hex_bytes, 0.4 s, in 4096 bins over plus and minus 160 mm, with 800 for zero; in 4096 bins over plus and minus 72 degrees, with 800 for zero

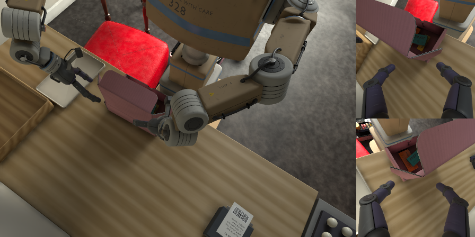R -241 752 417, 53 85 -3, 42 -30 -86, 92, tips 0 -55 146, 0 54 146. L -31 751 298, -30 85 43, 95 30 9, 92, tips 0 54 146, 0 -54 147. Base. Camera 945, 6 92 39, 100 -6 0

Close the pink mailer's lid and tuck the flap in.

8EC81A89180C7FC8044488008008008008008008F17D088D7F37FC7FB44B800800800800800800800800800
